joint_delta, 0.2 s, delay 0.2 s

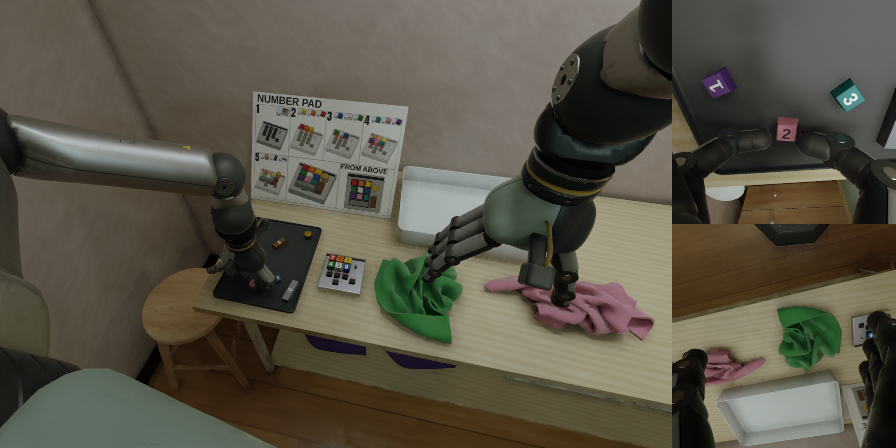R joints 134 26 -103 122 -74 37 97, 396 -75 1130, 0 0 -100, 0 100 0, 126, tips 0 -75 145, 23 74 147, 0 74 147, -23 74 147. L joints 100 60 -126 113 -65 -8 -134, 435 355 819, 0 5 -100, -7 -100 -5, 19, tips 0 19 129, 23 -102 129, 0 -17 131, -23 -101 131. Torso joints 731. Base. Camera 129 30 1457, 63 24 -74, 35 -93 0

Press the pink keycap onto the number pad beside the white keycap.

R500500500500500499500500 L470506530493492489492499t500500500i500500500m500500500r500498498 B500500500
